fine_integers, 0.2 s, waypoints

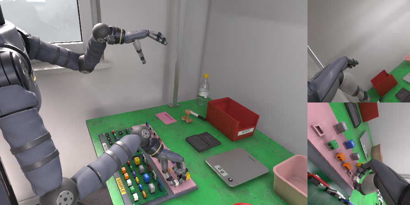R 524 -353 791, -3 -54 -84, 100 -5 0, 17, tips 15 31 124, 24 62 126, 6 63 125, -10 40 66, -21 39 60. L 587 -26 1191, 64 -18 -74, -72 20 -67, 96, tips 15 12 123, 21 -106 124, 4 -106 125, -13 -107 122, -28 -104 102. Base. Camera 164 -823 1421, 42 78 -46, 89 -46 3
52374,-35334,79086,19481,18557,-5743,1655,1510,3100,12449,2386,6247,12555,582,6264,12545,-994,4034,6618,-2099,3882,5974,58711,-2638,119146,-15613,20645,-7949,9600,1504,1198,12309,2111,-10566,12423,398,-10620,12530,-1255,-10690,12154,-2815,-10436,10222,0,0,0

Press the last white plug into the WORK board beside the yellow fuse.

52384,-35328,79015,19475,18556,-5738,1640,1526,3100,12453,2387,6155,12495,581,6258,12548,-999,4047,6589,-2120,3924,5952,58697,-2631,119148,-15614,20646,-7952,9600,1503,1198,12309,2112,-10566,12424,398,-10619,12530,-1256,-10691,12154,-2816,-10436,10223,1,0,0
